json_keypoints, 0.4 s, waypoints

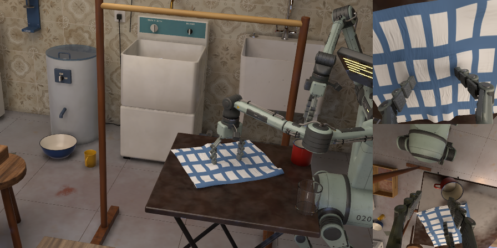R 355 106 942, 10 0 -99, 0 100 0, 70. L 649 252 788, 0 -1 -100, 83 57 -1, 100. Camera 584 1843 1664, 13 -90 -42, -98 -17 6
{"right": {"points": [342.9, 105.7, 1061.4, 355.4, 60.7, 942.1, 355.5, 150.5, 942.0]}, "left": {"points": [649.5, 252.8, 907.7, 698.9, 285.6, 787.3, 600.0, 217.9, 788.0]}}

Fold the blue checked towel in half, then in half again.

{"right": {"points": [343.4, 106.0, 1061.2, 355.8, 61.0, 941.9, 356.0, 150.8, 941.8]}, "left": {"points": [649.9, 253.1, 904.8, 691.0, 295.9, 784.5, 607.9, 209.9, 785.0]}}
